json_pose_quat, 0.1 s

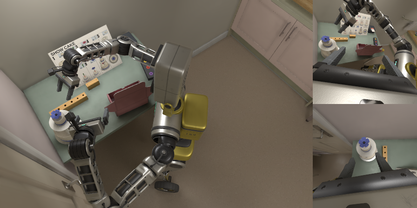R 568 -17 335, 31 49 -82, 85 -53 0, 61. L 346 139 496, 17 -80 -57, -92 -33 19, 110. Base. Camera 51 487 1360, 6 -45 -89, -99 -15 2
{"right": {"position": [0.568, -0.017, 0.335], "rotation": [0.146, -0.835, -0.460, -0.263], "gripper": 0.061}, "left": {"position": [0.346, 0.139, 0.496], "rotation": [0.331, 0.750, -0.473, 0.324], "gripper": 0.110}, "base": [0.000, 0.000, 0.000]}

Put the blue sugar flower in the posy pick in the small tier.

{"done": true}
